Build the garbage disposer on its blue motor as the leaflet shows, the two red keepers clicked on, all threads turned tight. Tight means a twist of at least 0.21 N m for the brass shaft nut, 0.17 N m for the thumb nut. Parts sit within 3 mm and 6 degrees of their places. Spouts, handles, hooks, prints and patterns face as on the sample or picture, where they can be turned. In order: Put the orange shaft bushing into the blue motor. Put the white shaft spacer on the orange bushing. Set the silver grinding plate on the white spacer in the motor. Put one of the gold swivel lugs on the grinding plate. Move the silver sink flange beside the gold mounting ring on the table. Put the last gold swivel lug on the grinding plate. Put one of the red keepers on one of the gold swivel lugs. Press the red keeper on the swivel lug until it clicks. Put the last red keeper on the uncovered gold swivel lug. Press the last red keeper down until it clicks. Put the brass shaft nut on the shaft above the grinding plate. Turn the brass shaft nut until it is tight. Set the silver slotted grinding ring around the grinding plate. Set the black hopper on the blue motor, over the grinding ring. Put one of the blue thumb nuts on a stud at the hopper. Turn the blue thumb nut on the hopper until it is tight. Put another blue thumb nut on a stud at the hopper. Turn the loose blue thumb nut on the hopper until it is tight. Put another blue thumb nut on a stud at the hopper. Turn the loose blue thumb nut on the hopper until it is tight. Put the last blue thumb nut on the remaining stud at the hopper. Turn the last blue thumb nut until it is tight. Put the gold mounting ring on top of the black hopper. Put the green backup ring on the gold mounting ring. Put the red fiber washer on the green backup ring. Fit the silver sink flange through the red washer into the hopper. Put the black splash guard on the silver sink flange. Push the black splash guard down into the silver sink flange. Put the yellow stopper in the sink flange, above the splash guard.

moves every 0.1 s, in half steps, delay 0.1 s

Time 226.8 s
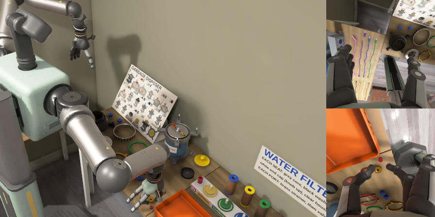C537 R508791461500600500408500461025t500478645i523598633m500521647r477603629e476685405 L408720633500600500575500434126t500576645i523426647m500426647r477426647e334632627

hold
hold
Ri500504496
hold
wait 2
R497498502i500504496
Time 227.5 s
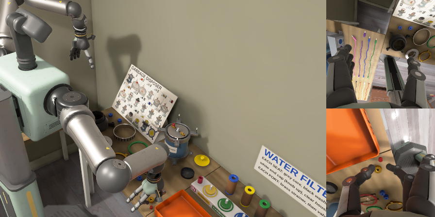C537 R508791461500600500408500461025t500478645i523598633m500521647r477603629e475685405 L408720633500600500575500434126t500576645i523426647m500426647r477426647e334633627

hold
hold
hold
R497514499
R497528499i500504496
R497536499
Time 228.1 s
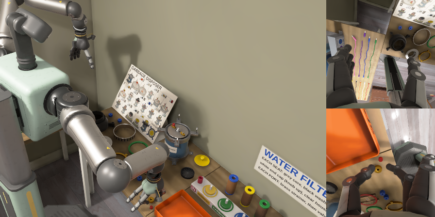C537 R508792462500600500408500461025t500478645i523597634m500521647r477603629e476685405 L407720633500600500575500434126t500576645i523426647m500426647r477426647e334632627

R497538499
R497532499
R498522501i500504497
R497512499
hold
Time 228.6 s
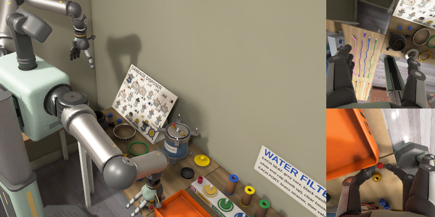C537 R508801461500600500408500461025t500478645i523597634m500521647r477603629e481685408 L408720633500600500575500434126t500576645i523426647m500426647r477426647e334633627

Ri500504496
hold
Rt500502500m500498500
Rt500505500m500495500
Rt500505500
Rt500505500m500495500
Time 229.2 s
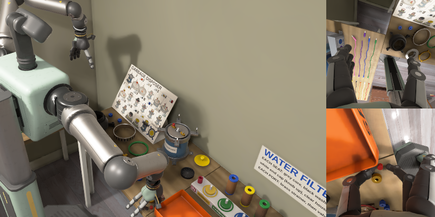C537 R508802461500600500408500461022t500479645i523598633m500519647r477603629e481685408 L408720633500600500575500434126t500576645i523426647m500426647r477426647e334633627

Rt500505500m500495500
Rt500505500m500495500
Rt500505500m500495500
Rt500502499m500497499
Rt500505498i500502498m500491496r500497503
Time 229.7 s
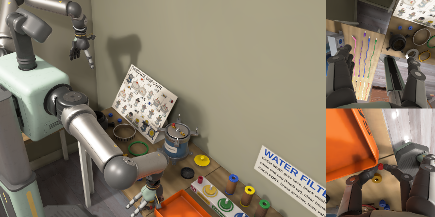C537 R508802461500600500408500461011t500485646i523598633m500514647r477603629e481685408 L407720633500600500575500434126t500576645i523426647m500426647r477426647e334632627

Rt500509496i500499501m500485493r500495505
Rt500510495i500496503m500484492r500494505
Rt500511495i500495504m500484493r500494505
Ri500494504r500494505
Ri500494504r500493505
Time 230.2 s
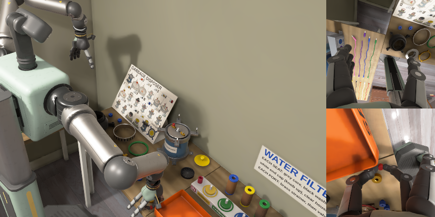C537 R508802461500600500408500461008t500486644i523594637m500512646r477596635e481685408 L408720633500600500575500434126t500576645i523426647m500426647r477426647e334633627

hold
R498494501i500495503r500494504
R498480501i500495503r500494504
R497464502e485504491
R500456512500504500500i500496502
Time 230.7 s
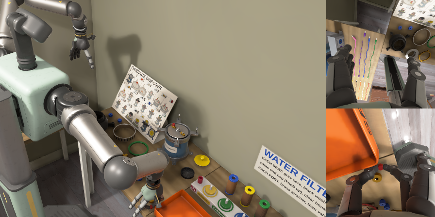C537 R508800462500600500408500461008t500486644i523587641m500512646r477588640e480685408 L408720633500600500575500434126t500576645i523426647m500426647r477426647e334633627

R504456528500508500500
R511458557500520500500
R516460585500530500500i500497501
R519462600500534500500
R520462604500536500500i500497501
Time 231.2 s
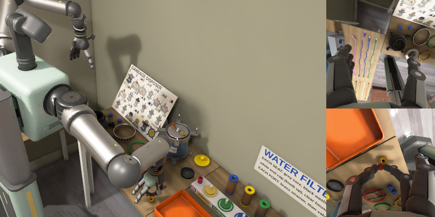C537 R510789473500600500403500474008t500486644i523582643m500512646r477585642e485686412 L407720633500600500575500434126t500576645i523426647m500426647r477426647e334633627

R520460604500538500500i500497501
R518456602501540502500
R517454601501538502500
R516450599500538500500
R519442595500538500500e547478588 Le504500500
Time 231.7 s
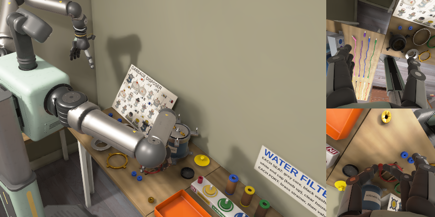C537 R516779501500600500400500509008t500486644i523578645m500512646r477585642e504685433 L408720633500600500575500434126t500576645i523426647m500426647r477426647e334633627

R519436588500536500500e538470585
R519428581500536500500e530454576
R522422574501538502500e521438577
R536418567500538500500e514430570
R548426560500536500500e506426572
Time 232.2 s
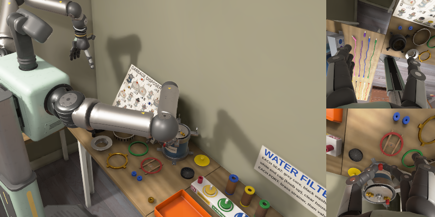C537 R523761524500600500409500542008t500486644i523578645m500512646r477585642e513675454 L407720633500600500575500434126t500576645i523426647m500426647r477426647e334633627

R564452559500536500500e502434577
R575476561500536500500e501450587
R570506560500532500500e504480588
R558524553500528500500
R534532535502520499500
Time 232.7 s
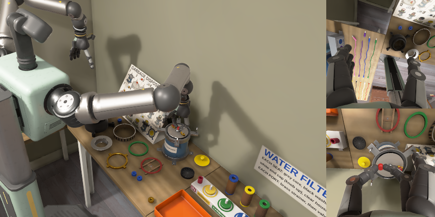C537 R540751541500600500429500570008t500486644i523578645m500512646r477585642e514660475 L407720633500600500575500434126t500576645i523426647m500426647r477426647e334632627

R515528516502510499500
R502516503
hold
hold
hold
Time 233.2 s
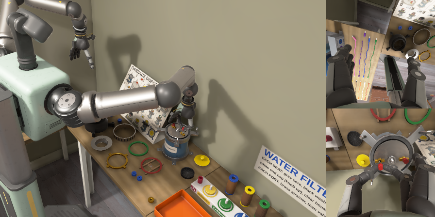C537 R546757546500600500436500577008t500486644i523578645m500512646r477585642e515663482 L407720633500600500575500434126t500576645i523426647m500426647r477426647e334632627

hold
R499500498
R498504497501500502500
R498506497503502501500
R500508496503500501500
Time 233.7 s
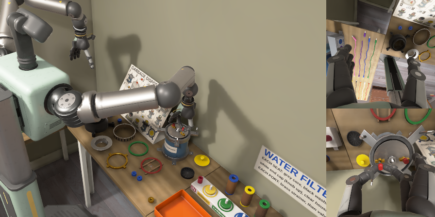C537 R546758546500600500436500577008t500486644i523578645m500512646r477585642e515664482 L407720633500600500575500434126t500576645i523426647m500426647r477426647e334632627

R500508496503500501500
R498508497502500503500
R499508498
R499508498
R497508499
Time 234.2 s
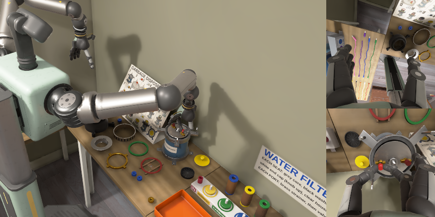C537 R546760546498600502436497577008t500486644i523578645m500512646r477585642e515665481 L407720633500600500575500434126t500576645i523426647m500426647r477426647e334632627

R497508499
R497504499
hold
hold
Rt500508497m500488495
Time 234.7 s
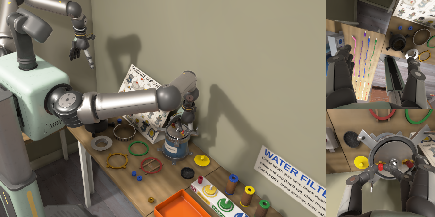C537 R546762546498600502436497577008t500486644i523578645m500512646r477585642e516666481 L407720633500600500575500434126t500576645i523426647m500426647r477426647e334632627

Rt500503499m500496499
Rt500499500m500501500
hold
Rt500499500
Rt500499500m500501500
Rt500497500m500503500
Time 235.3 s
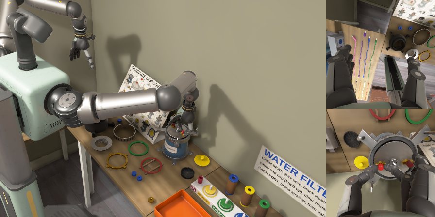C537 R546762546498600502436497577012t500485645i523578645m500514646r477585642e516666481 L407720633500600500575500434126t500576645i523426647m500426647r477426647e334632627

Rt500496500
Rt500497500i500502499r500501499
Ri500512494r500509494
Ri500517491m500501500r500513491
R497484499i500514492r500514490
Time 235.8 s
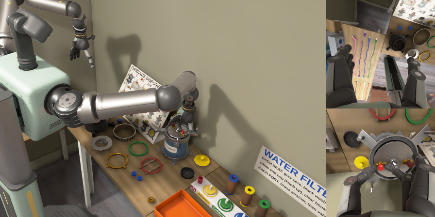C537 R546762546498600502436497577018t500481645i523581644m500517647r477587641e516666481 L407720633500600500575500434126t500576645i523426647m500426647r477426647e334632627

R497472499i500512491r500508494
R498476501t500499500i500508493r500505495
Ri500508494r500504497
hold
hold
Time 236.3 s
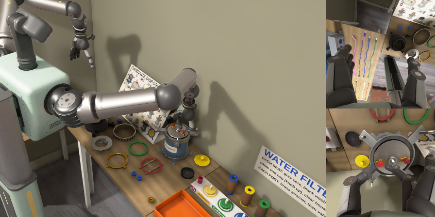C537 R546758546498600502436497577019t500481645i523600631m500518647r477600631e515665481 L407720633500600500575500434126t500576645i523426647m500426647r477426647e334632627

hold
R496498498
hold
R498498497
hold
hold
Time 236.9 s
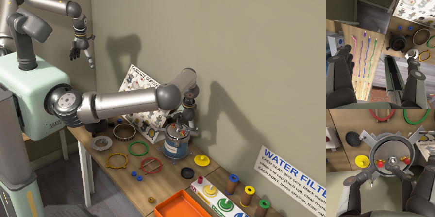C537 R546758546498600502436497577020t500480645i523602629m500518647r477602630e515665480 L407720633500600500575500434126t500576645i523426647m500426647r477426647e334632627

hold
Rt500503500m500497500
Rt500505500m500495500
hold
Rt500505500m500495500
Rt500505500m500495500
Rt500505500m500495500
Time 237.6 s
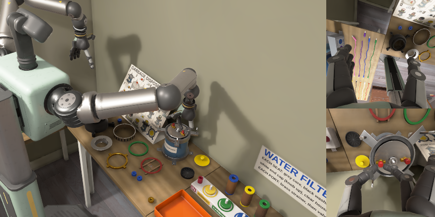C537 R546758546498600502436497577009t500485645i523602629m500512647r477602630e515665480 L407720633500600500575500434126t500576645i523426647m500426647r477426647e334632627

Rt500505500m500495500
Rt500505500m500495500
Rt500505500m500495500
Rt500501500m500498499
R497500499503500501500t500504498i500498501m500492497r500499501
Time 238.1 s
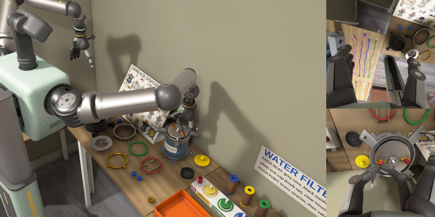C537 R546758546498600502436497577000t500491645i523602629m500507647r477602630e515665480 L407720633500600500575500434126t500576645i523426647m500426647r477426647e334632627

R501504497508500505500t500504498i500495504m500493497r500494505
R502510496509500506500i500494505
R502514496i500495504r500494505
R501518494i500494504r500495504
R501524494t500503499i500494504m500496499
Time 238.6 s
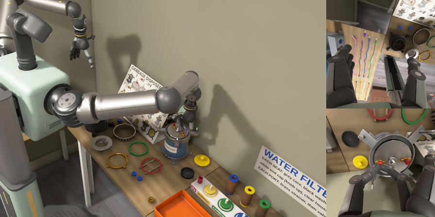C537 R546760546495600507436491576000t500491645i523597634m500505646r477597634e516666478 L407720633500600500575500434126t500576645i523426647m500426647r477426647e334632627

R503526493t500505498i500497502m500493498r500498501
Rt500509496i500496503m500487495r500498501
Rt500511495i500495504m500484493r500496503
Ri500493504r500493504
Ri500493504r500493504
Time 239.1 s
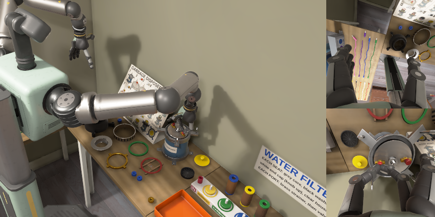C537 R546760546495600508436491576000t500492644i523589639m500505645r477592638e516667478 L407720634500600500575500434126t500576645i523426647m500426647r477426647e334632627

R502512492t500508496i500497502m500488495r500497502
R502496492t500496499i500507496m500502499r500507496
R497468488498494501500t500484501i500515490m500518502r500513491e495478496
R489436483499484498500t500481501i500516488m500523502r500511492
R469422470500474496500t500482501m500520502r500508494
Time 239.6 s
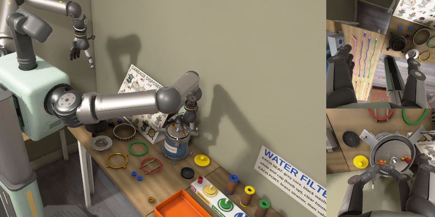C537 R547758545494600507435491575002t500489644i523591638m500508645r477593637e515665477 L408720634500600500575500434126t500576645i523426647m500426647r477426647e334633627

R444430453498468497500i500506495r500506495
R425456443499464498500
R415490443497462499500
R413524449496462498500e492514448
R414550458498462497500e495520458
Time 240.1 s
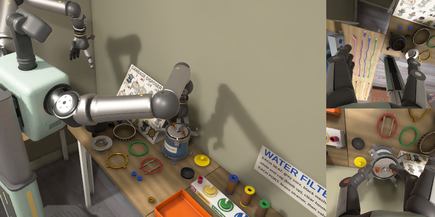C537 R532745533495600504415493553039t500471645i523603629m500528647r477602630e512661461 L407720633500600500575500434126t500576645i523426647m500426647r477426647e334632627

R423568462499462498500e497526466
R433578460499462498500
R446580449499464498500
R458578434499462498500
R471568421499462498500
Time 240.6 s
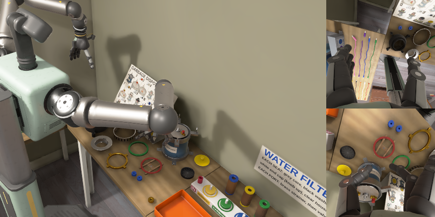C537 R513763521496600501402496520040t500471645i523603629m500528647r477602629e511669450 L407720634500600500575500434126t500576645i523426647m500426647r477426647e334632627

R480558410501462497500
R485548403501464497500
R489540398501464497500
R491536394500462496500e430548407 Le507500500
R496532393500462496500e426524415
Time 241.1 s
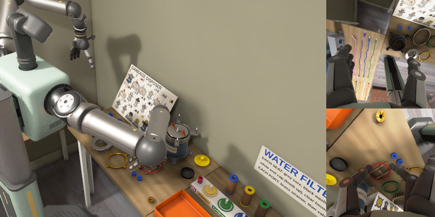C537 R508778497498600500401498485040t500471645i523603629m500528647r477602629e501685428 L407720633500600500575500434126t500576645i523426647m500426647r477426647e334632627

R498532390500460496500e424498423
R499530403500466496500
R497532433501474497500
R499532465499484498500
R500524488499492498500
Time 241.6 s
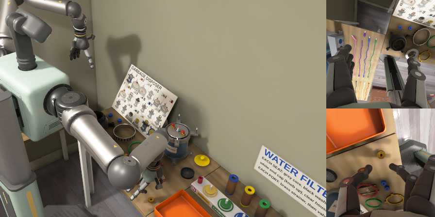C537 R507787472500600501410500455040t500471645i523603629m500528647r477602629e482687409 L407720633500600500575500434126t500576645i523426647m500426647r477426647e334632627

R499512498
hold
R496498500500500500500
R496496500
hold
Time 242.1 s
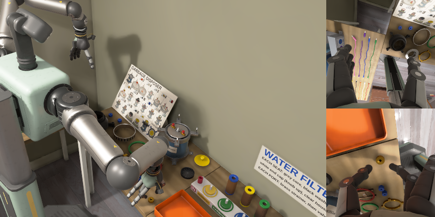C537 R507791471500600500412500452040t500471645i523603629m500528647r477602629e482687409 L408720633500600500575500434126t500576645i523426647m500426647r477426647e334632627

hold
hold
hold
R498498501
hold
hold
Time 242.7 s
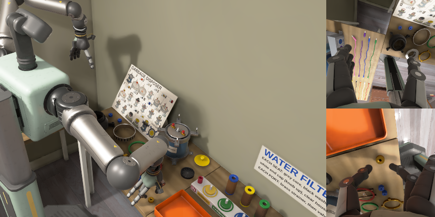C537 R507791471500600500412500452040t500471645i523603629m500528647r477602629e482687409 L407720633500600500575500434126t500576645i523426647m500426647r477426647e334632627

hold
R497514499
R497532499
R498538501
R498536501500498500500
R499530498
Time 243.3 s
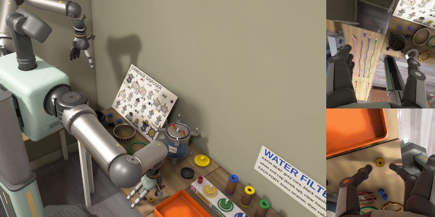C537 R507796471500600500412500452040t500471645i523603629m500528647r477602629e485687411 L407720633500600500575500434126t500576645i523426647m500426647r477426647e334632627

R497524499
R496514498
hold
hold
Rt500504500m500496500
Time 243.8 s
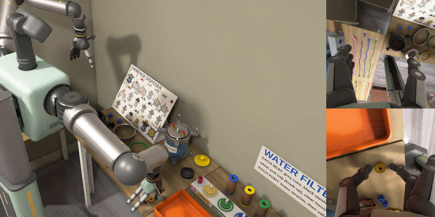C537 R507802471500600500413500452040t500471645i523603629m500528647r477602629e487687413 L407720633500600500575500434126t500576645i523426647m500426647r477426647e334632627

Rt500507500m500493500
Rt500510500m500490500
Rt500501500m500498500
Rt500505499i500498501m500493498r500499501
Rt500508497i500495504m500488496r500495504
Rt500510497i500494505m500486496r500492507
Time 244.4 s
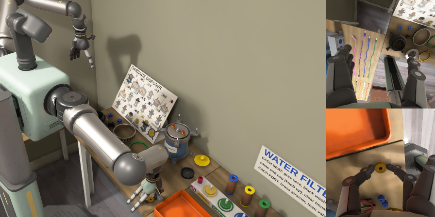C537 R507802471500600500413500452026t500477645i523602630m500521646r477602629e487687413 L407720633500600500575500434126t500576645i523426647m500426647r477426647e334632627

Ri500494505
Ri500494505r500494505
Ri500494505r500494505
Ri500493505
R497488499i500493504r500496503
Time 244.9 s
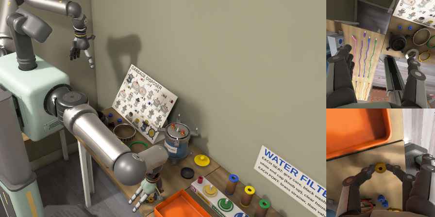C537 R507802471500600500413500451021t500479644i523594636m500518646r477593637e487687413 L407720633500600500575500434126t500576645i523426647m500426647r477426647e334632627

R497472499i500496502r500497502e487506491
R499462506i500496502
R501458516i500494503
R504456536
R512458563i500494503r500499500
